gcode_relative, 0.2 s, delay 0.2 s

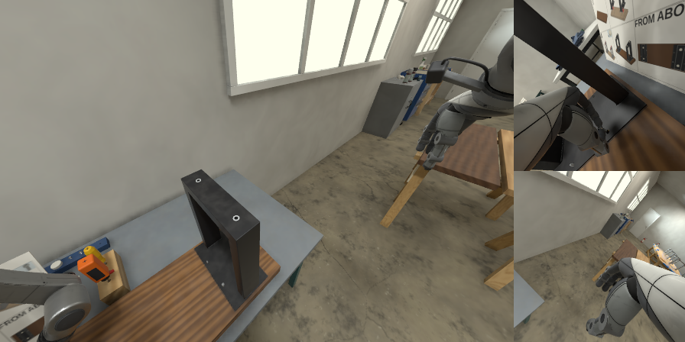R 444 -383 1269, 0 0 -100, 78 -62 0, 62, tips 12 12 134, 25 90 135, 6 90 135, -11 91 131. L 192 547 733, -21 -8 -97, 61 -79 -7, 0, tips 18 -38 122, 19 -61 124, 7 -47 73, -11 -45 65. Base. Head -2 37. Camera 141 -3 1465, 79 -3 -61, -4 -100 0

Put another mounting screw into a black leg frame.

T2 G91 G1 X-2.0 Y0.2 Z-3.3
